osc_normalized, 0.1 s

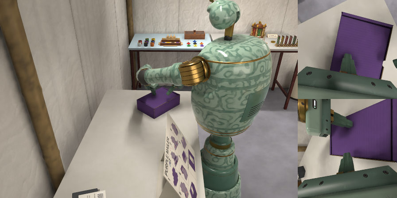R 441 4 136, 32 54 -78, 28 -84 -47, 0. L 556 34 97, 3 -34 -94, -100 -7 -1, 0. Base. Camera -644 1022 982, 68 -53 -51, -63 -78 -3

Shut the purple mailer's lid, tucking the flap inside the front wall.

[0.000, 0.000, 0.000, 0.000, 0.000, 0.000, 1.00, 0.000, 0.000, 0.000, 0.000, 0.000, 0.000, 1.00, 0.000, 0.000, 0.000]
